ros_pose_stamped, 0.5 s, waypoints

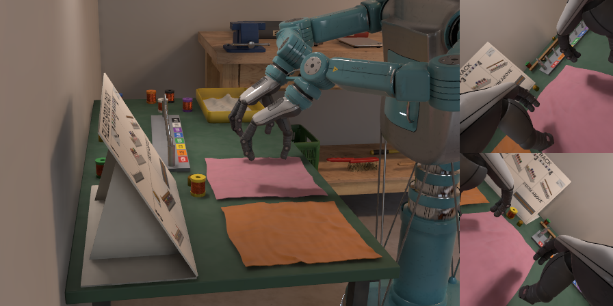R 568 65 88, -1 0 -100, 100 10 -1, 58, tips 15 10 124, 21 83 125, 4 83 125. L 572 233 85, -1 0 -100, -99 17 1, 58, tips 15 -10 124, 21 -84 126, 4 -84 125. Base. Camera 886 1447 535, -17 -92 -34, -98 17 3
right_pose: {position: {x: 0.5678, y: 0.0651, z: 0.0877}, orientation: {x: -0.671, y: -0.741, z: 0.003, w: 0.001}}
right_gripper: {position: 0.0580}
right_thumb: {thumb_x: 0.0151, thumb_y: 0.0102, thumb_z: 0.1243}
right_index: {index_x: 0.0209, index_y: 0.0831, index_z: 0.1250}
right_middle: {middle_x: 0.0040, middle_y: 0.0833, middle_z: 0.1252}
left_pose: {position: {x: 0.5720, y: 0.2330, z: 0.0854}, orientation: {x: 0.644, y: -0.765, z: -0.003, w: 0.003}}
left_gripper: {position: 0.0585}
left_thumb: {thumb_x: 0.0150, thumb_y: -0.0103, thumb_z: 0.1243}
left_index: {index_x: 0.0214, index_y: -0.0840, index_z: 0.1255}
left_middle: {middle_x: 0.0040, middle_y: -0.0835, middle_z: 0.1255}
base: {forward: 0.0000, left: 0.0000, turn_left: 0.000}

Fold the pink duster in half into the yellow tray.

right_pose: {position: {x: 0.5675, y: 0.0643, z: 0.0874}, orientation: {x: -0.671, y: -0.741, z: 0.003, w: 0.001}}
right_gripper: {position: 0.0584}
right_thumb: {thumb_x: 0.0151, thumb_y: 0.0100, thumb_z: 0.1243}
right_index: {index_x: 0.0208, index_y: 0.0834, index_z: 0.1250}
left_pose: {position: {x: 0.5721, y: 0.2319, z: 0.0855}, orientation: {x: 0.644, y: -0.765, z: -0.004, w: 0.003}}
left_gripper: {position: 0.0587}
left_thumb: {thumb_x: 0.0151, thumb_y: -0.0100, thumb_z: 0.1243}
left_index: {index_x: 0.0206, index_y: -0.0846, index_z: 0.1255}
left_middle: {middle_x: 0.0039, middle_y: -0.0834, middle_z: 0.1254}
base: {forward: 0.0003, left: 0.0270, turn_left: 0.000}
